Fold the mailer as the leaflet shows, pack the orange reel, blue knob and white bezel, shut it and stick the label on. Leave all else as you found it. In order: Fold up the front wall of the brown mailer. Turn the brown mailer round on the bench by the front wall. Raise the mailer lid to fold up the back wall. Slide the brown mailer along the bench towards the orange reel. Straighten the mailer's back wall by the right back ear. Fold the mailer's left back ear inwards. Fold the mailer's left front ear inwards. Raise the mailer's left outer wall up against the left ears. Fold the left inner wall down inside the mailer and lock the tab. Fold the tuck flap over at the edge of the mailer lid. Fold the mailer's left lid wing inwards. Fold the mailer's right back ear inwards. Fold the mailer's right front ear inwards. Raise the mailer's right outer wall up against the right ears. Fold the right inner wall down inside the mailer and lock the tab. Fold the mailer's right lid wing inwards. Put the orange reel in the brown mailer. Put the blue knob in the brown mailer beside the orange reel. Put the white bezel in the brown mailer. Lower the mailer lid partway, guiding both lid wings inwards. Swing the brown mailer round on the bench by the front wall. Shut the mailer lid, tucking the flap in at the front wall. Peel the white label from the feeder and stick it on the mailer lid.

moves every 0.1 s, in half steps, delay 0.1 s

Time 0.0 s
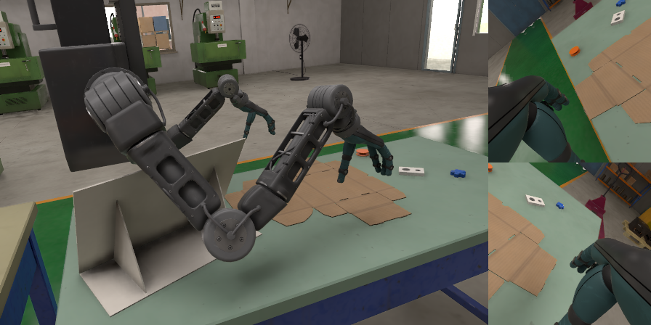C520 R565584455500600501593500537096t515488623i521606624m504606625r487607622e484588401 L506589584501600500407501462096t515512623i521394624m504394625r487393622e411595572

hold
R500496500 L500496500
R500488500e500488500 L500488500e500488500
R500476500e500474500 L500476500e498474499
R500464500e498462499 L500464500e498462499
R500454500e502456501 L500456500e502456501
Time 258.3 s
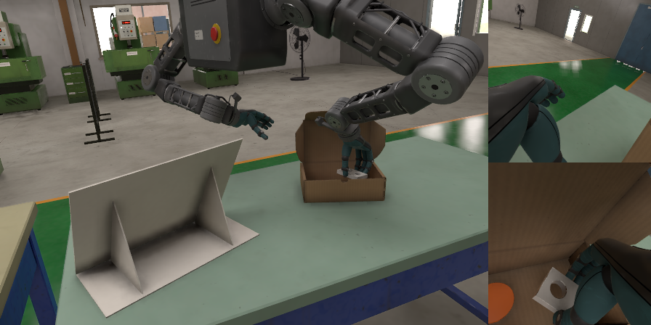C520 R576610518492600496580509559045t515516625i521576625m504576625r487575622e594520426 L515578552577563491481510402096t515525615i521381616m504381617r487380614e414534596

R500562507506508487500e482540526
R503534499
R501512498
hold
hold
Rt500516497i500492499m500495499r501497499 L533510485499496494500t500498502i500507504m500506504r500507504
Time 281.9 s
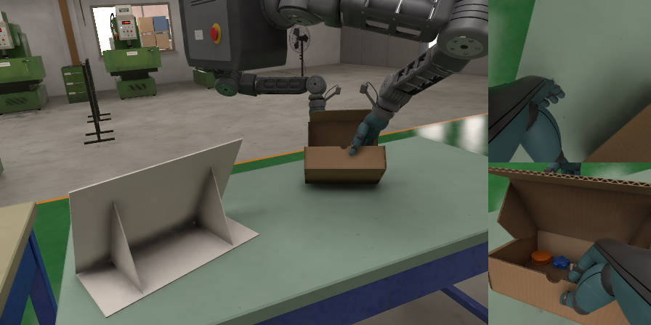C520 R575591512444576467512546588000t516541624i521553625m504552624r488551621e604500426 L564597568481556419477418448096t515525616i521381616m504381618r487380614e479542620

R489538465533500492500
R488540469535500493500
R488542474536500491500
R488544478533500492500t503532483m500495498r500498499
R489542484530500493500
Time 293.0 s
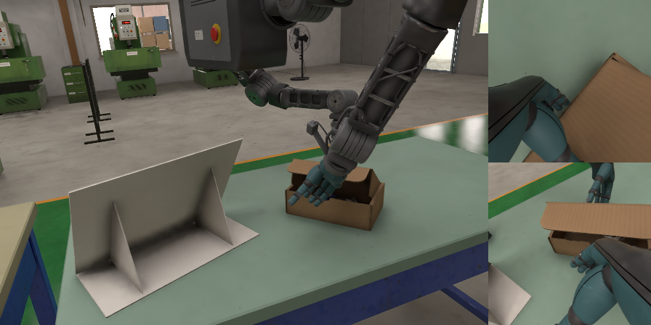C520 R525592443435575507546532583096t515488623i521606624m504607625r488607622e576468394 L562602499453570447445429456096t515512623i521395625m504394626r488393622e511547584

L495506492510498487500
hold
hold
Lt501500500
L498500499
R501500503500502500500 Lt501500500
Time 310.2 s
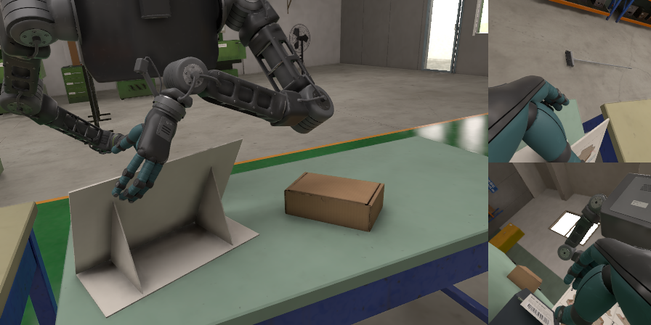C520 R416591544568559458555420477034t515522624i521571626m504571626r487572621e343527503 L435552408421561506473457586096t515512623i521394624m504394626r488393622e536546476

hold
hold
R501502498500500500500
R510516494502502501500
R519530489504502502500
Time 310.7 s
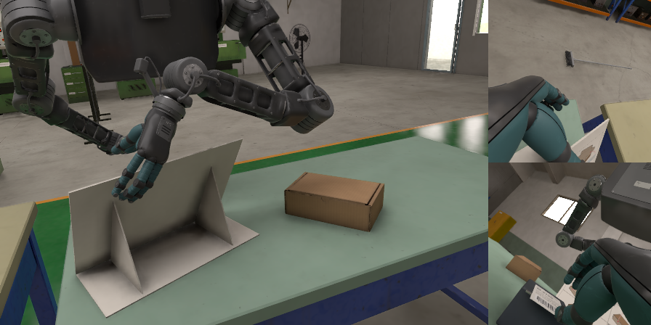C520 R419594544566562458554422469034t515522624i521571626m504571626r487572621e347528505 L435552408421561506473457586096t515512623i521394624m504394626r488393622e536546476

R525536485504504500500
R527536482504504500500
R532528480
R532520480
R522508486
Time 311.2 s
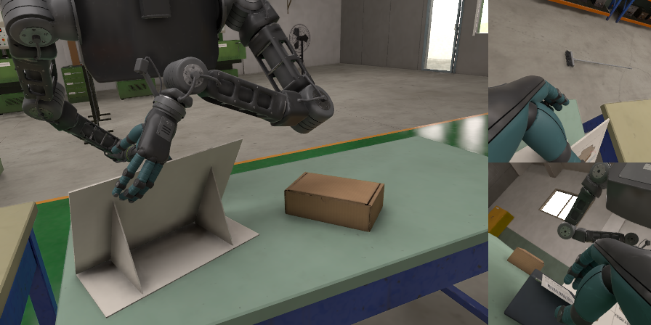C520 R425603540564564458554423465034t515522624i521571626m504571626r487572621e353532506 L435552408421561506473457586096t515512623i521394624m504394626r488393622e536546476

hold
R498500499
hold
hold
hold
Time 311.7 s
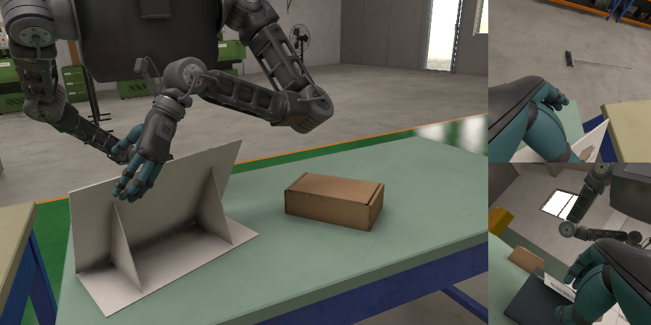C520 R427604538564564458554423465034t515522624i521571626m504571626r487572621e353533505 L435552408421561506473457586096t515512623i521394624m504394626r488393622e536546476

Rt501515500i501493501m500493501
Rt501517499i501490499m500489498
Rt502519498i501489498m500489497
Rt502512498i500487497m500488496
Ri499490498m500490497
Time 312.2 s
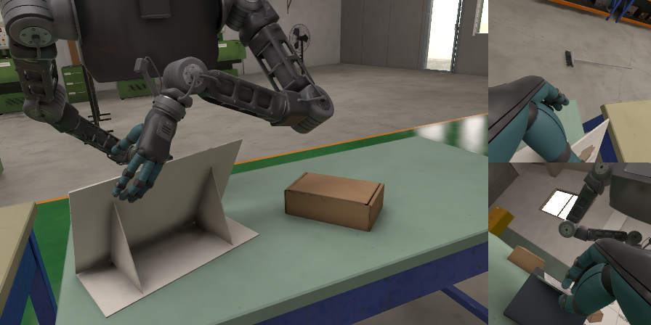C520 R428604538564564458554423465005t517540623i522560625m504560624r487572621e353533505 L435552408421561506473457586096t515512623i521394624m504394626r488393622e536546476

Rt500504499i499490497m501490497
Rt500509498i499489496m501489496
Rt500513495m501488494
Rt500519493m500487493
Rt500521491
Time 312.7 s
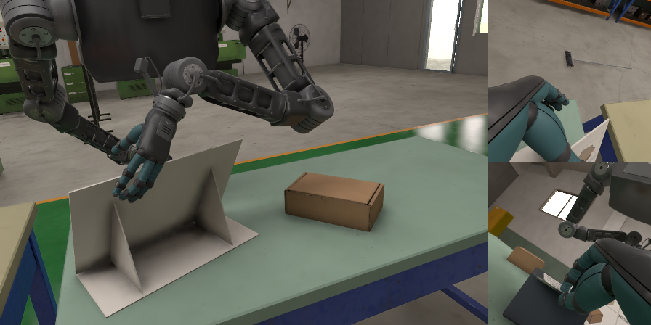C520 R428604538564564458553423465000t517540624i521554624m505555623r487572621e353533505 L435552408421561506473457586096t515512623i521394624m504394626r488393622e536546476

Rt501523490m501487492
R498504499t501524489
R498502499
R503494499
R504484497t497506498m501490496
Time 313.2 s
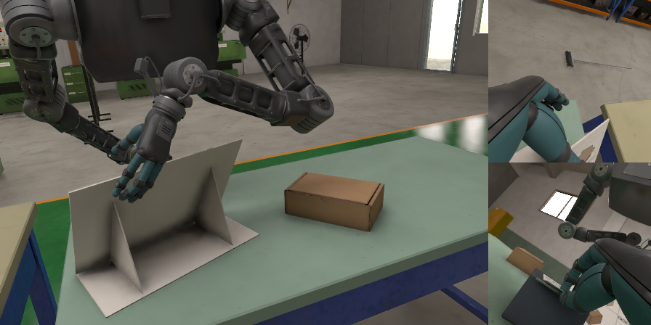C520 R428603538564563457553423466000t516542624i522554624m503555622r487572621e353533505 L435552408421561506473457586096t515512623i521394624m504394626r488393622e536546476

R507474495t497508497
R509470495t498510496m501489495e472488493
R512464494t498513494m501488493e473488491
R513462491t499516492m501488492
R515460492t499519490m500488492
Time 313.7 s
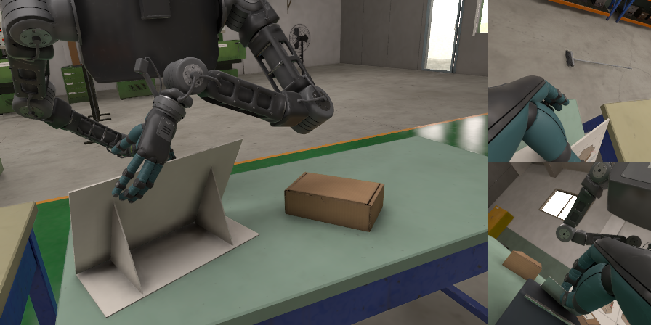C520 R430597537564564458554423465000t516542624i521554624m505550622r487572621e347530504 L435553408421561506473457586096t515512623i521394624m504394626r488393622e536546476

R515460492
R512458493497500496500e481496489
R510456494495500491500m499498499e486506482
R504454497493500488500m499497497e490506484
R497454501491500487500m499496496e494502490
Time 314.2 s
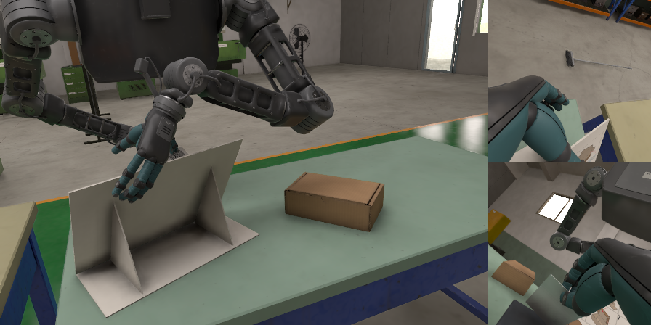C520 R433584534566561456551421467000t516542622i521554624m506550622r487572621e341527501 L435552408421561506473457586096t515512623i521394624m504394626r488393622e536546476

R496472503m499493494
R499490502497500496500i499491496m499490493
Rt499517492m500489493
hold
hold
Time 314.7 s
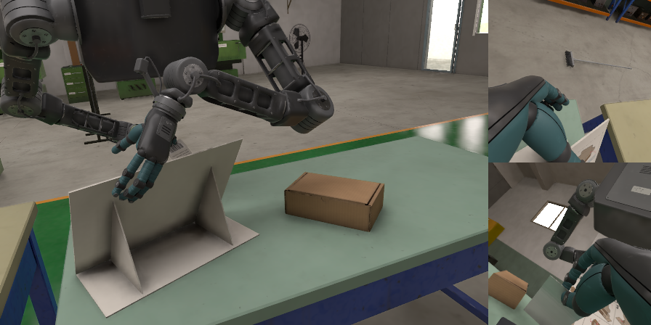C520 R433579535569556454547417470000t515543622i521554624m502550620r487572621e341527500 L435552408421561506473457586096t515512623i521394624m504394626r488393622e536546476

hold
R499502497
hold
hold
hold
R502462501499500497500e484496488
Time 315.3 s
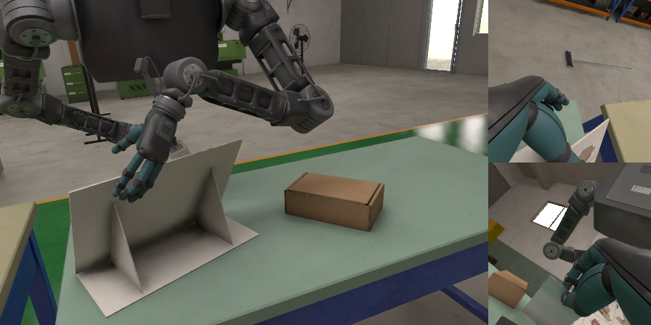C520 R433579534569556454547417470000t516543622i521554624m504550620r487572621e340528500 L435552408421561506473457586096t515512623i521394624m504394626r488393622e536546476

R500430500500498496500e473494478
R498444499500498496500
hold
R502498501
hold
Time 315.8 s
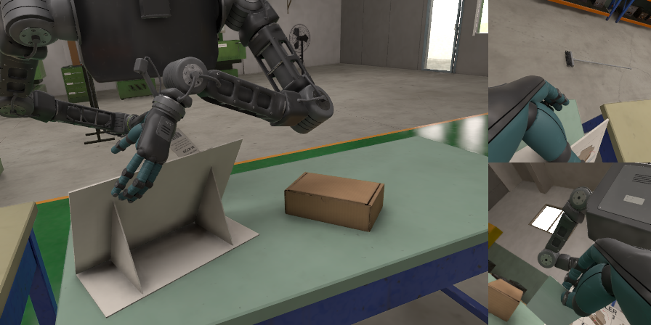C520 R433569534571554455545416470000t516543622i521554624m504550620r487572621e336526497 L435552408421561506473457586096t515512623i521394624m504394626r488393622e536546476

hold
B500502505
B501505514
B501509524
B501513534
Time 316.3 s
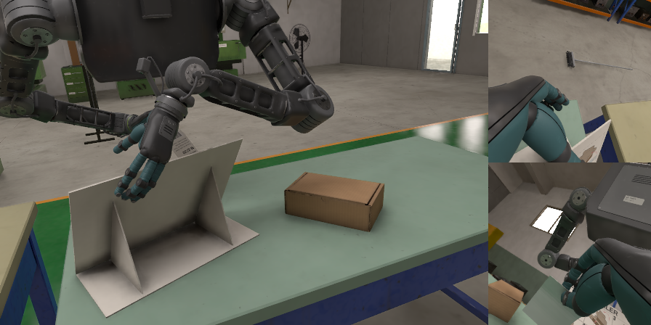C520 R433569534572554456545416471000t516543622i521554624m504550620r487572621e337526495 L437552408421561504472457586096t515512623i521394624m504394626r488393622e538546478

B502517543
B503521552
B504524559
B506526566
B508528572
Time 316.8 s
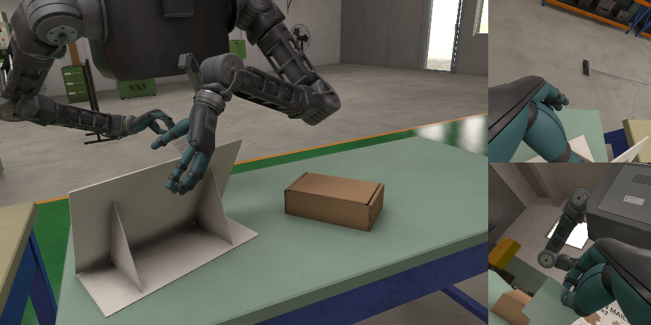C520 R434569536578554468550416479000t516543622i521554624m504550620r487572621e347526482 L460552412421561491458457580096t515512623i521394624m504394626r488393622e547545498

B510530576
B512532579
B515532582
B517531583
B518530582
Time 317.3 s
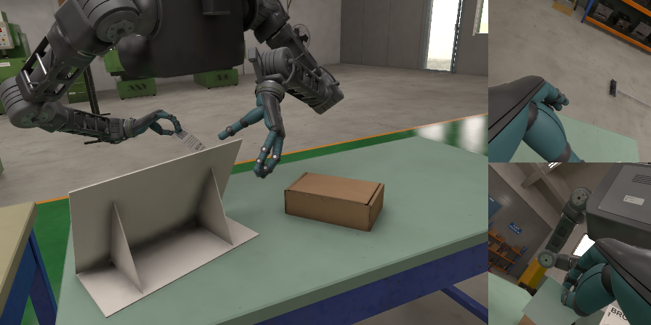C520 R439569537584554492554416494000t516543622i521554624m504550620r487572621e370526460 L498553425427561469437457565096t515512623i521394624m504394626r488393622e557545532

B519528581
B520526578
B521523574
B520519568
B519516562
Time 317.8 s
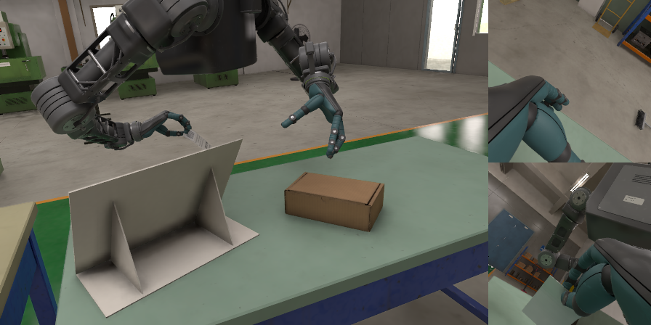C520 R446569534583554516553416510000t516543622i521554624m504550620r487572621e402526441 L534552444439561449421457544096t515512623i521394624m504394626r488393622e560545564

B517514555
B514511547
B512508538
B508505529
B504502519
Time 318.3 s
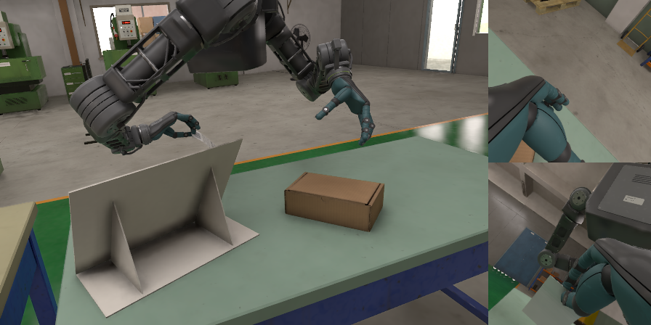C520 R451569531578554532550416520000t516543622i521554624m504550620r487572621e426526430 L556552460450561438414457528096t515512623i521394624m504394626r488393622e558546582

B501500509
hold
hold
hold
R500500500
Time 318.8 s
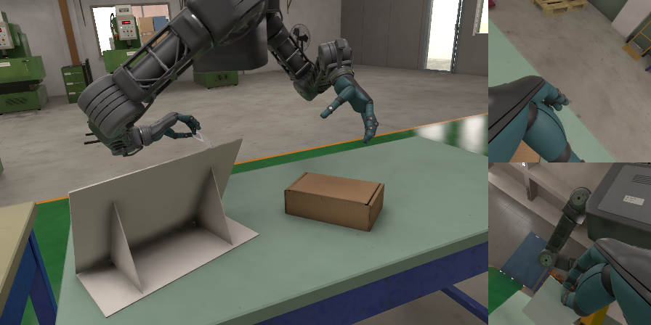C520 R451569530577554535549416521000t516543622i521554624m504550620r487572621e430526429 L558552462452561437413457525096t515512623i521394624m504394626r488393622e556546585

hold
hold
R509480464502494502500e517496445 L494520535509504491500t500491501i500509501m500509499r500510500
R519462429503488504500e535490395 L489540570518508482500t500488501i500512501m500511499r500512500
R525454410503484506500e544476373 L487550584523510479500t500489501i500512501m500512500r500511500
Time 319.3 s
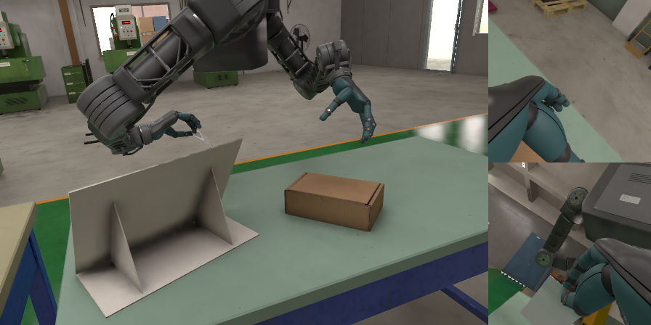C520 R452566525575554537550416522000t516543622i521554624m504550620r487572621e431526425 L558555467454565440412460525092t515507624i521400625m504399625r488399622e556545587

R527452412503484506500 L487550584526512481500t500488500i500511500m500513501r500511500
R527450414503482506500 L487548584530512482500t500487500i500511500m500513500r500511500
R527452414505482505500 L489546584532512482500t500488500i500510500m500512500r500511500
R529452416505482505500 L491546584534514483500t500488500i500511500m500512500r500511500
R530450417505480505500 L491548584536516485500t500489500i500511500m500510500r500512500e505474536
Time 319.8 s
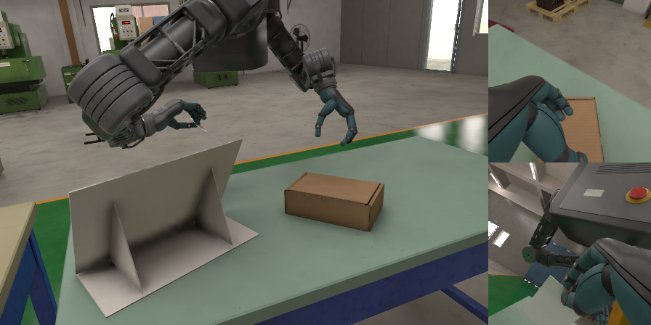C520 R458555504566557549551418528000t516543622i521554624m504550620r487572621e444516393 L555568488461584461408469525058t515490624i521417626m504417625r488415622e554540603

R532450417507478505500 L491548584538516485500t500497500i500502500m500501500r500507500e508474529
R533450415506478503500 L489544582538516485500t501486498i500508499m500504499r500505500
R536452417508476503500 L487536584538516485500t500500499i500503500m500501500
R538454418512474502500 L484526581533516488500t501489498i500509498m500506499
R546458421516472500500 L490514550519510491500t500504501i500499500m500501500
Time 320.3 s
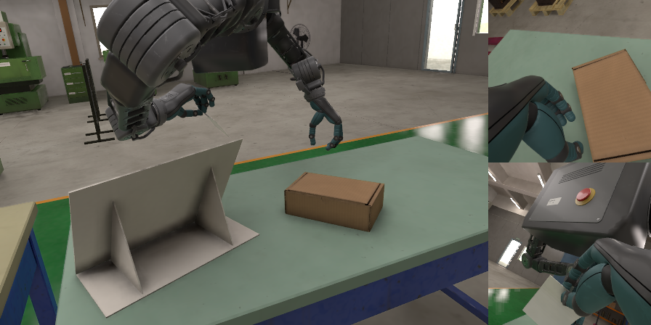C520 R466542483551557565548419533000t516543622i521554624m504550620r487572621e469495371 L552580512471596497408473528033t515475623i521429625m504427625r488427622e554534611

R555462426520470497500 L496506519508504497500t500503501
R570472434524468495500
R582484449524470495500
R592498464522476497500
R595510473520482497500
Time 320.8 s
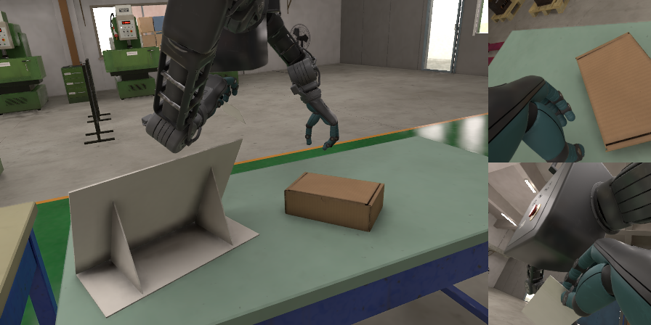C520 R482533466530542586537412530000t516543622i521554624m504550620r487572621e494470366 L551582519475597506408474530036t515479624i521428625m504428625r488427622e554533614

R596518481512490496500
R597524489
R595532498
R589540505496506499500
R584548511492510497500
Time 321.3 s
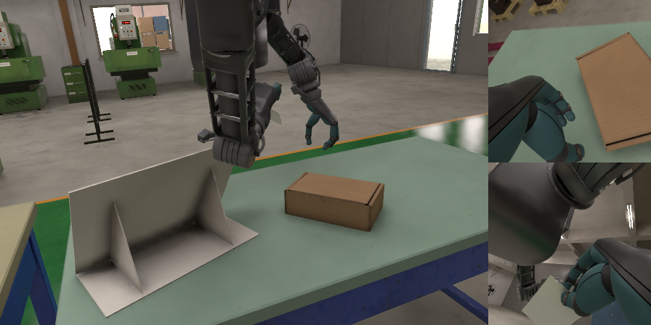C520 R509539462522533592532409525000t516543622i521554624m504550620r487572621e494469366 L551582519475597506408474530036t515479624i521428625m504428625r488427622e554533614

R579554516489512495500
R573562521489512495500
R568566523489510495500
R566566526487510494500
R564568528487510492500
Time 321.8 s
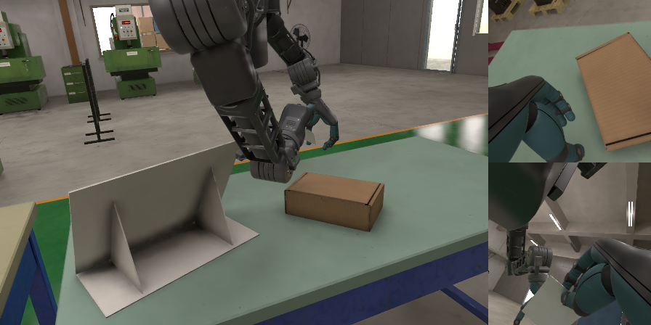C520 R529554467531540586531410531000t516543622i521554624m504550620r487572621e486487366 L551582519475597507408474530036t515479624i521428625m504428625r488427622e554533614

R562568530487510492500
R560570530487510494500
R560568530487510494500
R560568530489510493500
R559566533489508495500
